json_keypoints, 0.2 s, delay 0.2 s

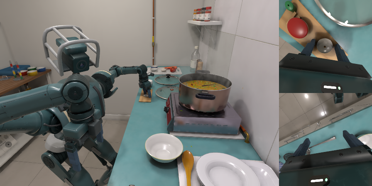R 325 -347 1046, 0 0 -100, 0 100 0, 110. L 276 450 872, 15 14 -98, 70 -71 0, 66. Base. Camera 603 -660 1411, -30 86 -41, 95 32 -3
{"right": {"points": [324.8, -347.5, 1165.9, 324.8, -412.4, 1045.9, 324.7, -282.4, 1046.0]}, "left": {"points": [258.1, 433.2, 989.3, 305.8, 419.5, 871.9, 245.5, 480.9, 871.8]}, "base": [0.0, 0.0, 0.000]}

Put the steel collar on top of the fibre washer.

{"right": {"points": [324.9, -347.3, 1166.1, 324.9, -412.3, 1046.0, 324.8, -282.3, 1046.1]}, "left": {"points": [258.0, 433.4, 989.2, 291.8, 433.8, 871.8, 259.5, 466.6, 871.7]}}
